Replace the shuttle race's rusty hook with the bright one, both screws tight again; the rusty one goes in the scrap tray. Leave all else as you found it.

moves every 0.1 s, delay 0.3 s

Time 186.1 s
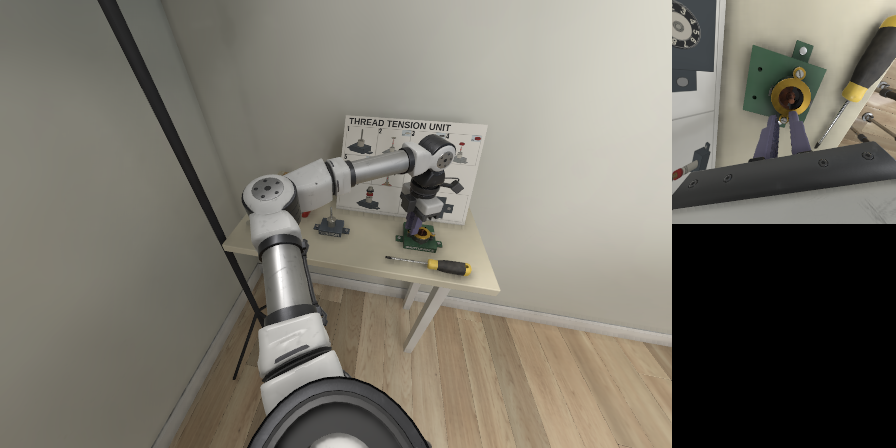C542 R556611365500600500521500402016e474560328 E501542

R500500500500556500500e501510502
R500500500500556500500
R500500500500556500500
R500500500500556500500
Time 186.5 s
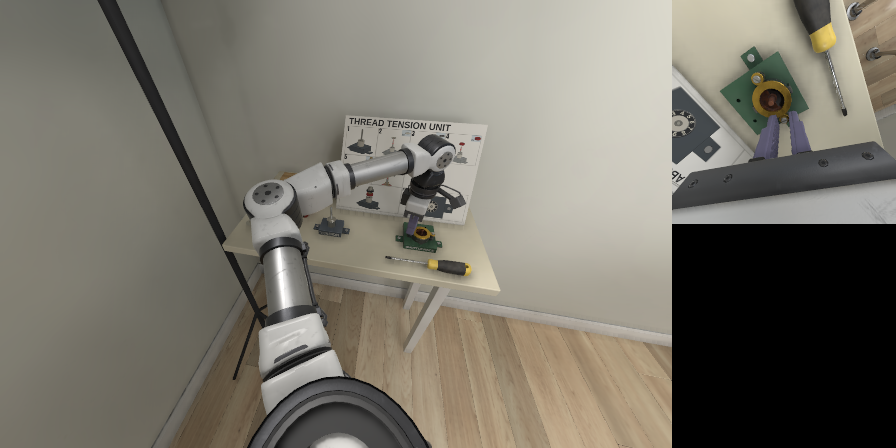C542 R556611365500600500443500418016e474563328 E501542

R500500500500556500500
R500500500500556500500
R500500500500556500500
R500500500500544500500
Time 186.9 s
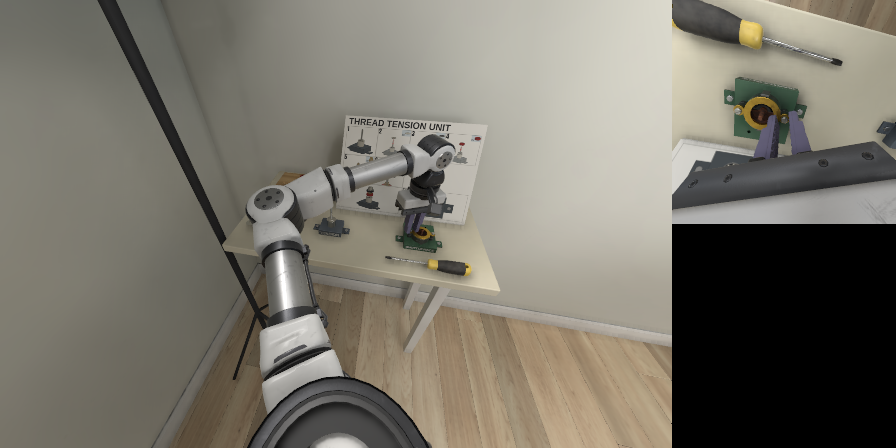C542 R556611365500600500401500487016e474566329 E501542

R500500500500522500500
hold
hold
R500500500500500501484
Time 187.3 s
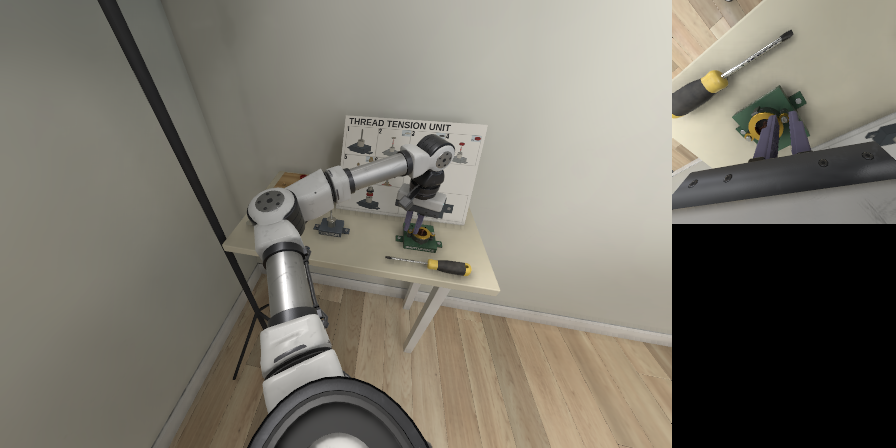C542 R556611365501600500416501554016e474568329 E501542

hold
R500500500500500500500
hold
hold
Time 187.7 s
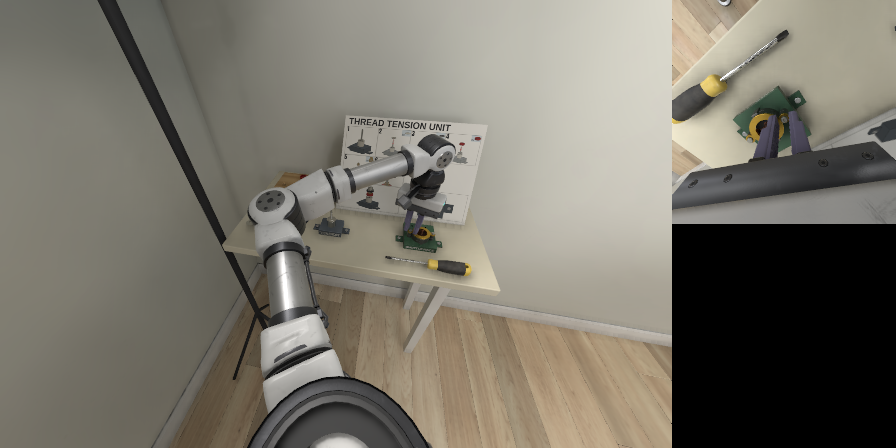C542 R556611365500600500417500555016e474568329 E501542

hold
R500500499500487500500
R500500499500466500500
R500500499500450500500e500499500
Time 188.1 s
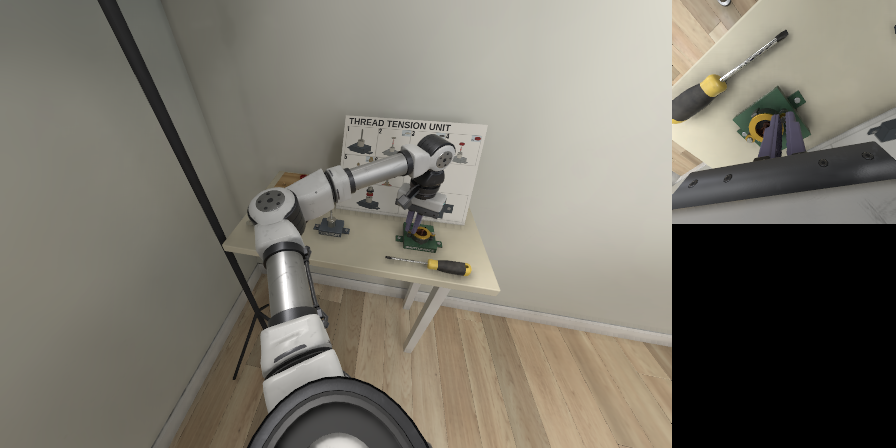C542 R556611365500600500416500555008e474568329 E501542

R500500499500444500500
R500500499500444500500
R500500499500444500500
R500500499499443500500
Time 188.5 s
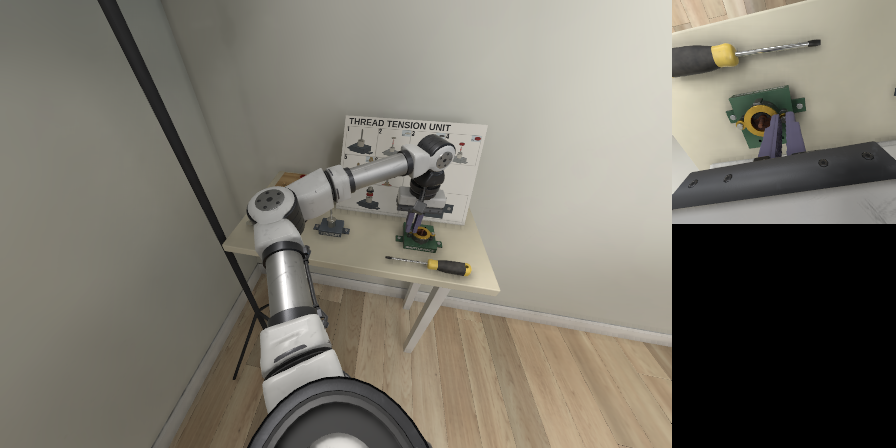C542 R556611365500600500400500505008e474567329 E501542

R500500499499443500500
R501500500500444500500
R501500500500444500500
R501500500500444500500
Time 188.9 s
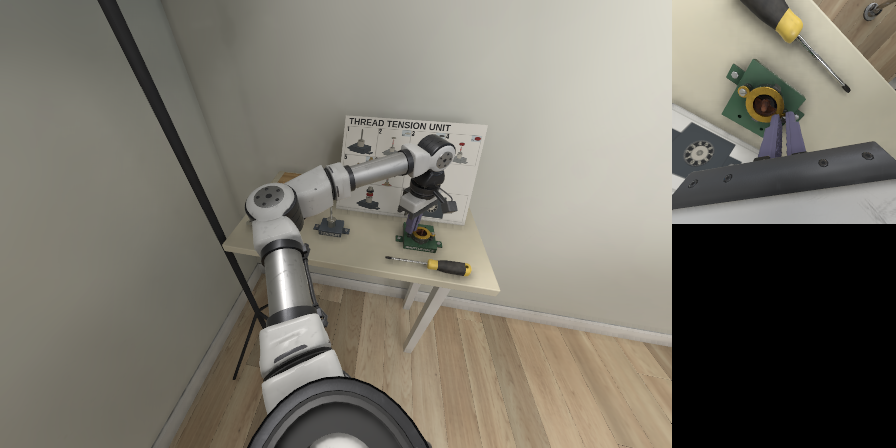C542 R556611365500600500429500430008e474565329 E501542

R500500500500444500500
R501500500500444500500
R501500500500444500500e498495498
R501500500501444500500
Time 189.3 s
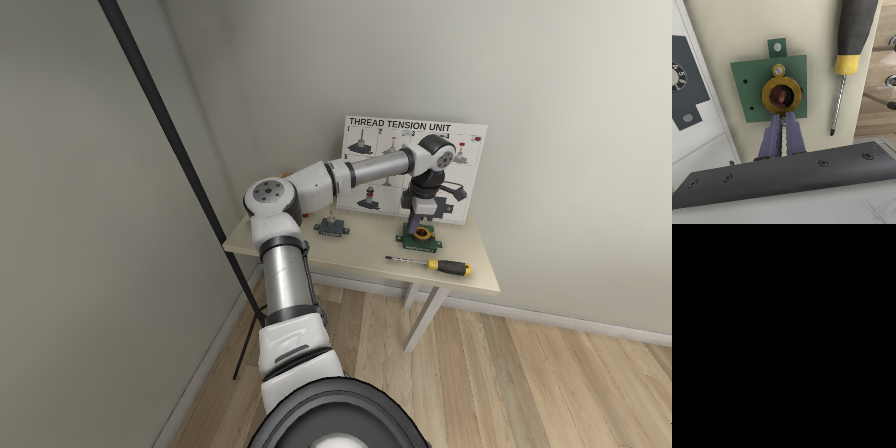C542 R556611365500600500503500400008e474562328 E501542

R501500500501444500500
R501500500500444500500
R500500500500444500500
R500500500500444500500
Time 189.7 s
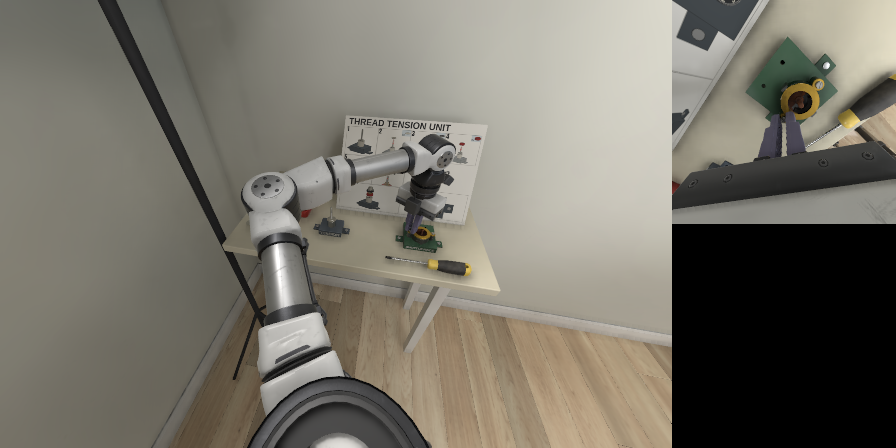C542 R556611365500600500576500435008e474559328 E501542

R500500500500444500500
R501500500500444500500
R500500500500444500500e501492498
R500500500500444500500
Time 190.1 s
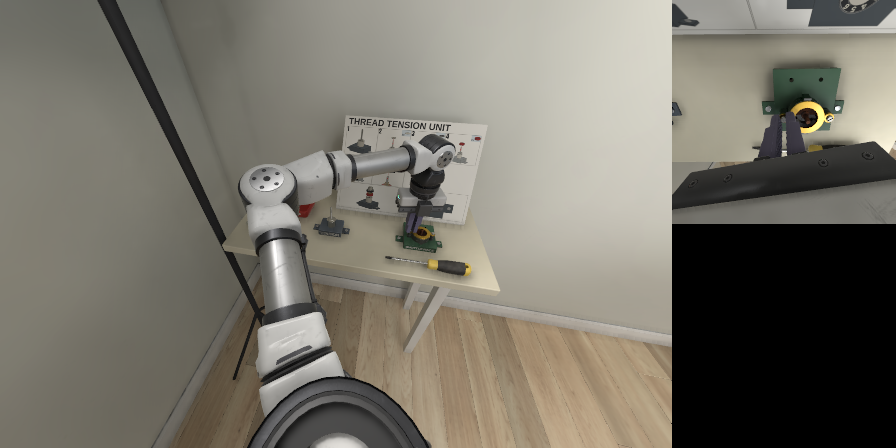C542 R556611365500600500599500512008e474555327 E501542

R500500500500444500500
R500500500500444501500
R500500500500444501500
R500500500500456500500
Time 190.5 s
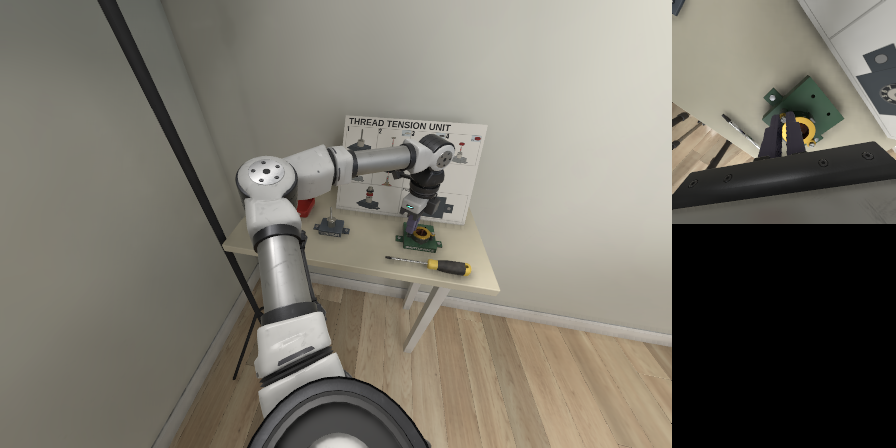C542 R556611365500600500559500581008e474551326 E501542

R500500500500478500500
hold
hold
R500500500500500500510
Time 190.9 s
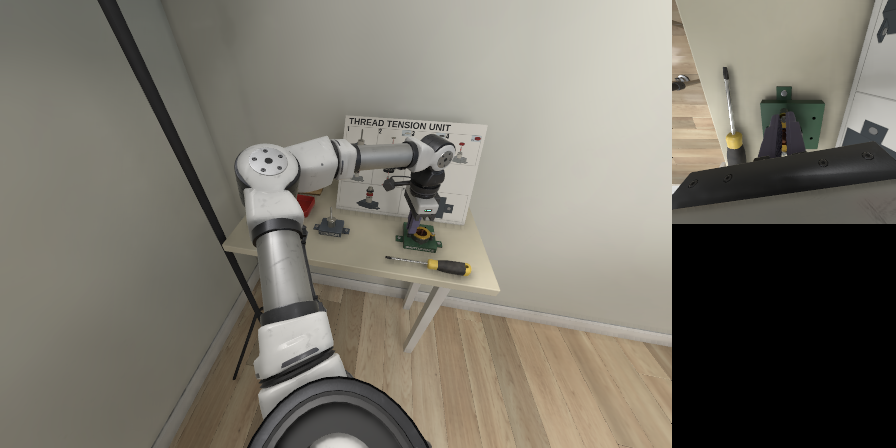C542 R556611365500600500493500600008e476545324 E501542

R500500500500500500508
hold
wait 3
R500500500500504500500
R500500500500523500500
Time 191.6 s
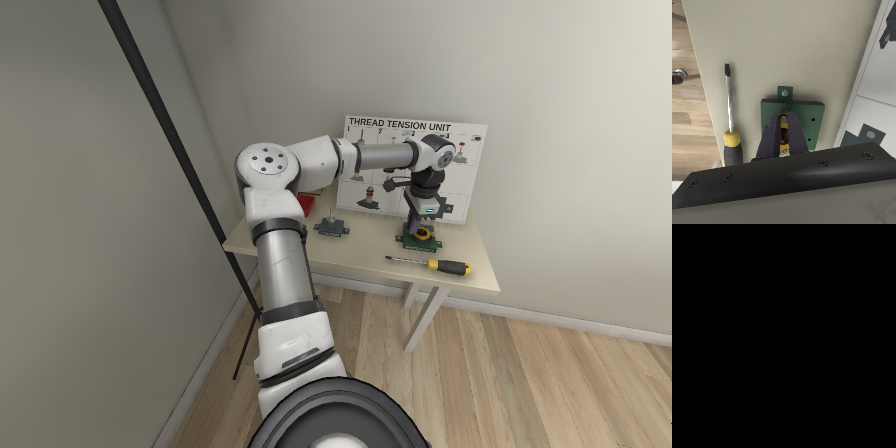C542 R556611365500600500491500600016e476545324 E501542

R500500500500544500500
R500500500500554500500
R500500500500555500500
R500500500500556500500
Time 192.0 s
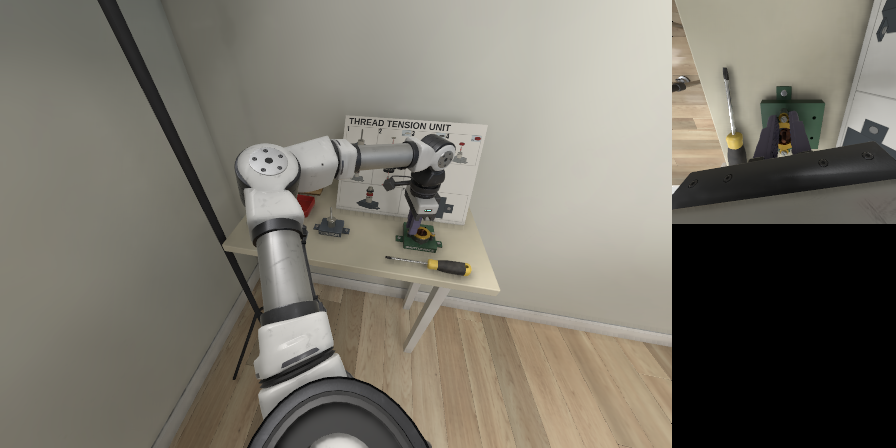C542 R556611365500600500505500600016e476545324 E501542

R500500500500556500500e498515504
R500500500500556500500
R500500500500556500500
R500500500500556500500
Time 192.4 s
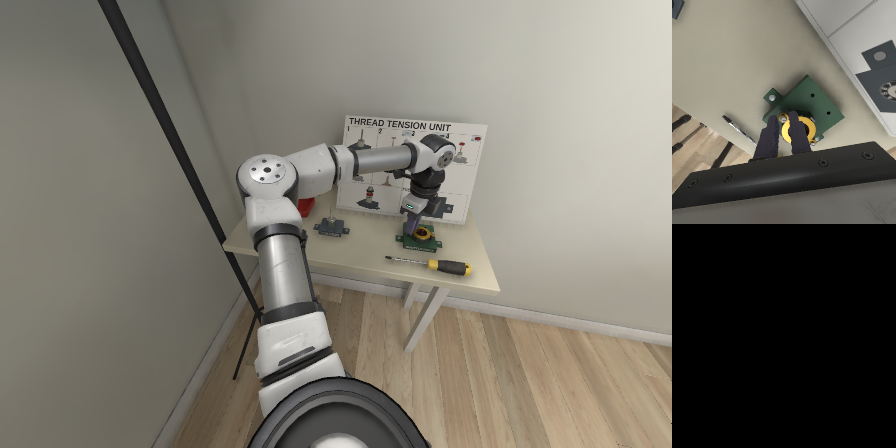C542 R556611365500600500576500565016e475550326 E501542

R500501500500556500500
R500500500500556500500
R500500500500556500500
R500500500500556500500
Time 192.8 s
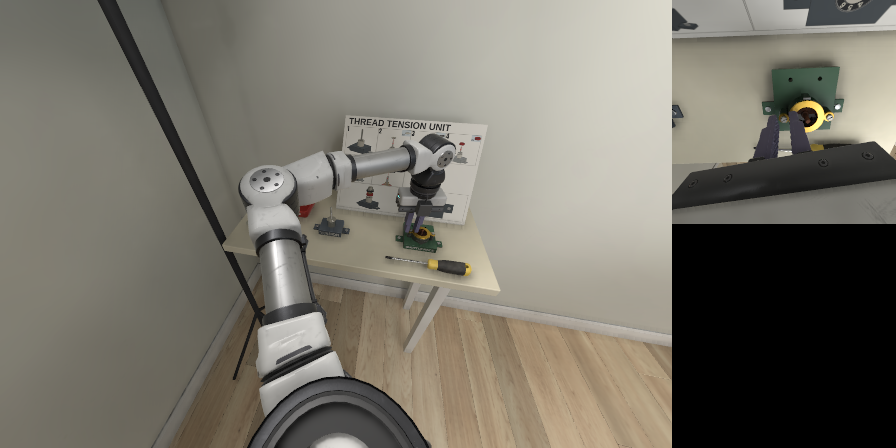C542 R556611365500600500599500488016e474556327 E501542

R500500500500556500500
R500500500500556500500
R500501500500556500500
R500500500500556500500
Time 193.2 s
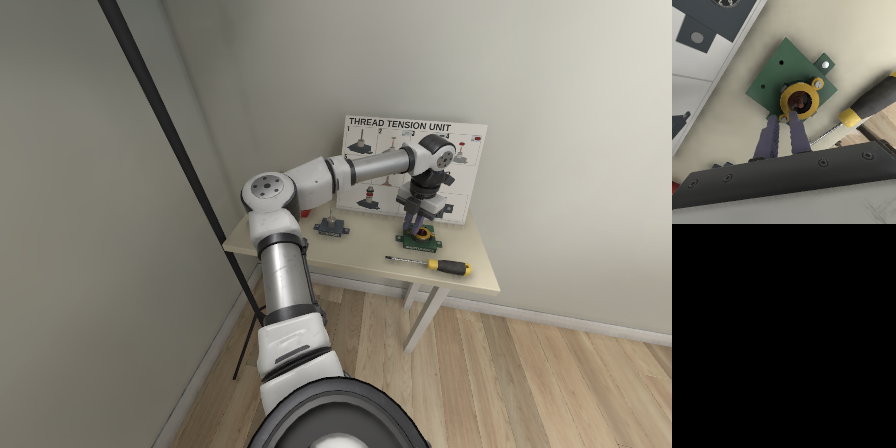C542 R556611365500600500559500419016e474559328 E501542

R500500500499556500500e501510502
R500500500499556500500
R500500500500556500500
R500500500500556500500
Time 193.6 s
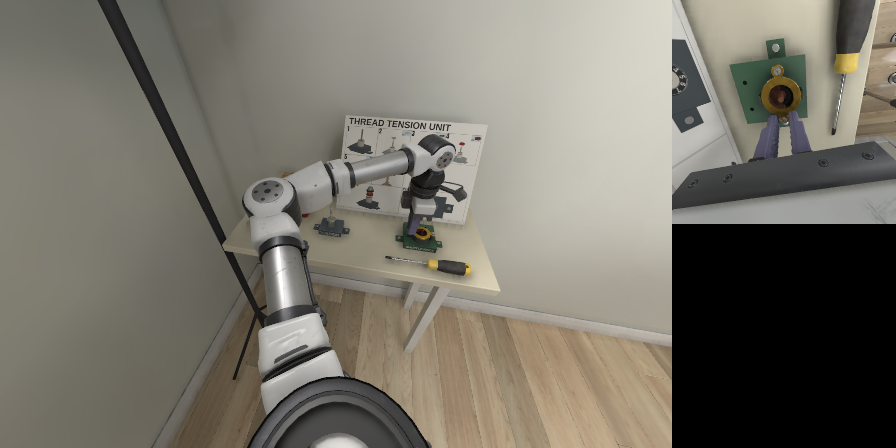C542 R556611365500600500480500402016e474562328 E501542

R500500500500556500500
R500500500500556500500
R500500500500556500500
R500500500500556500500
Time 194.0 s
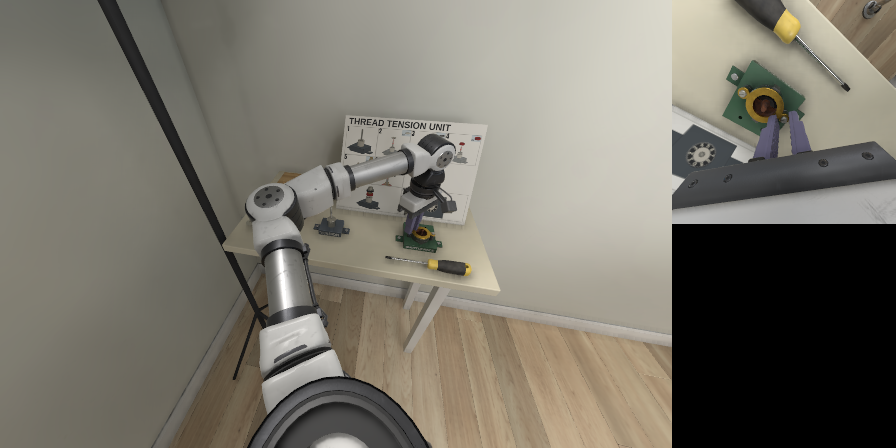C542 R556611365500600500414500448016e474565329 E501542

R500500500500552500500
R500500499500533500500
R500500500500513500500
hold
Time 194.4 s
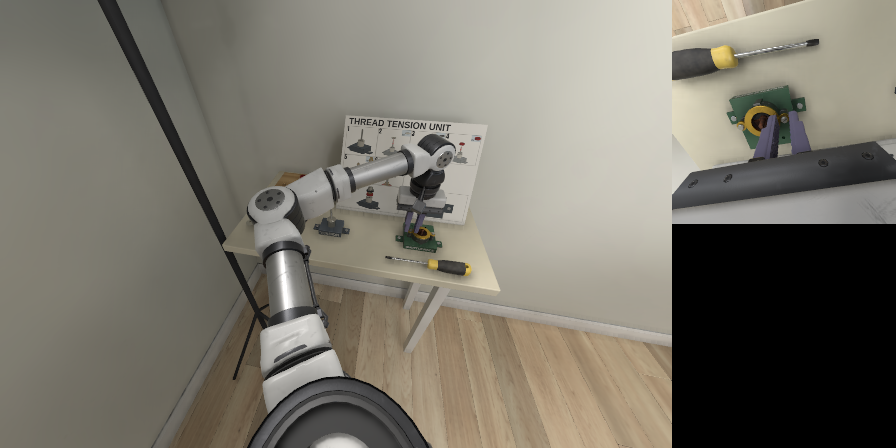C542 R556611365500600500404500528016e474567329 E501542

R500500500500500500484
hold
hold
hold
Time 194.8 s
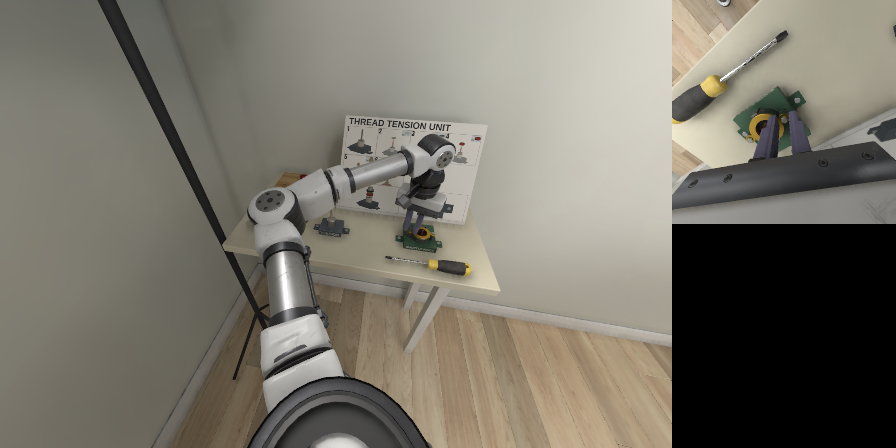C542 R556611365500600500417500555016e474568329 E501542

hold
hold
R501500500500496500500
R501500500500477500500e500502500
R501500500500456500500
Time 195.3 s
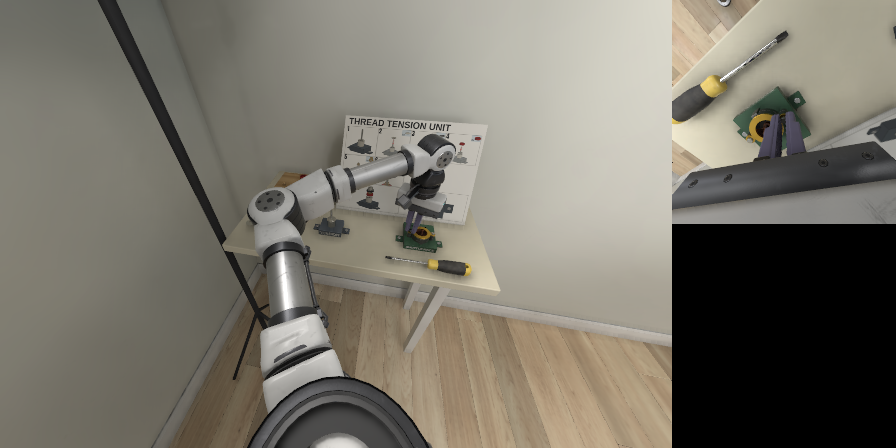C542 R556611365500600500417500555008e474568329 E501542

R500500500500446500500
R500500500500444500500
R500500500500444500500
R500500500500444500500
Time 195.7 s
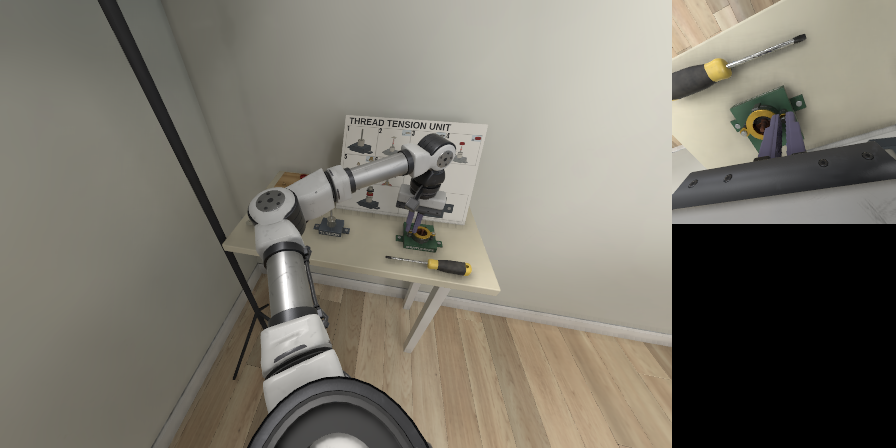C542 R556613368500600500403500525008e474570333 E501542

R500500500500444500500
R500500500500444500500
R500500500500444500500e498498499
R500500500500444500500
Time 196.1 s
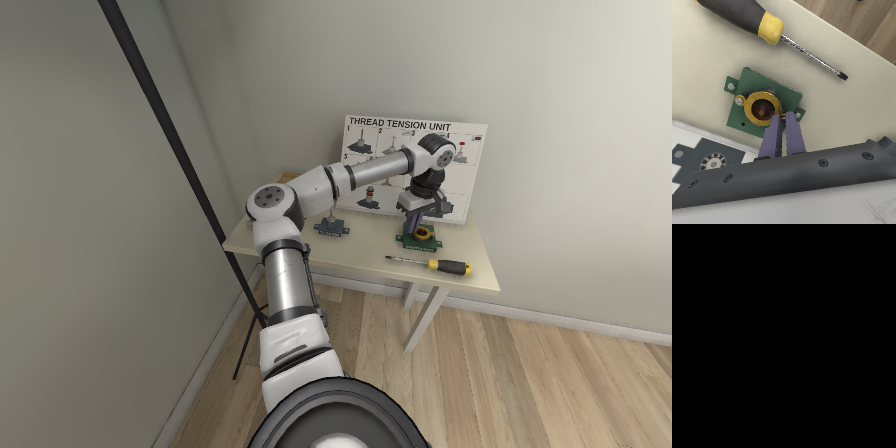C542 R556613368500600500416500446008e474567332 E501542

R500500500500444500500
R500500500500444500500
R500500500500444500500
R500500500500444501500
